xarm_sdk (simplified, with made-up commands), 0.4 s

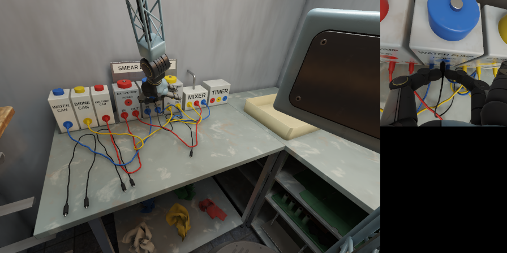R 833 -45 918, 51 -27 -82, -28 -95 14, 5, tips 0 -17 158, 30 126 156, 0 11 161, -30 125 156. Camera 119 391 1332, 59 -58 -56, -67 -74 7
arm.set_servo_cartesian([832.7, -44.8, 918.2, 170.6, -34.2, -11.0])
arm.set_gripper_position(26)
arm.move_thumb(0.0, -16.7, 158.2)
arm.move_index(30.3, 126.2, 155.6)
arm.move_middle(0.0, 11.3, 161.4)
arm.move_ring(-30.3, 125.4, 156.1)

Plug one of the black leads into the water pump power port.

arm.set_servo_cartesian([832.9, -45.1, 918.1, 170.3, -35.3, -10.9])
arm.set_gripper_position(37)
arm.move_thumb(0.0, -17.8, 158.2)
arm.move_index(30.3, 125.9, 155.8)
arm.move_middle(0.0, 12.2, 161.4)
arm.move_ring(-30.3, 125.0, 156.5)
